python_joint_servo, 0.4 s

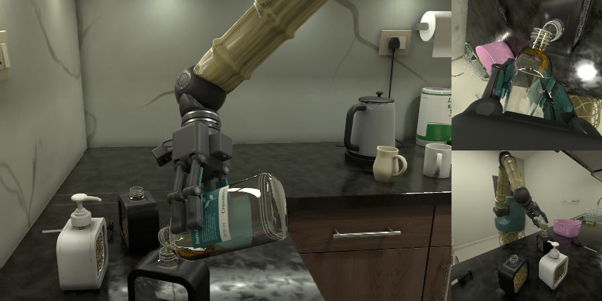R joints 150 0 -16 105 -126 69 -3, 717 -211 184, 4 68 -73, -68 -52 -52, 53. Torso joints 542. Camera 750 376 455, -11 -96 -27, -99 11 0
arm.servo_j([2.614, 0.007, -0.284, 1.834, -2.196, 1.211, -0.046])
arm.gripper.move(0.053)
torso.move(0.542)

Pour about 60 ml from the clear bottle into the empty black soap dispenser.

arm.servo_j([2.607, 0.016, -0.284, 1.824, -2.199, 1.231, -0.034])
arm.gripper.move(0.043)
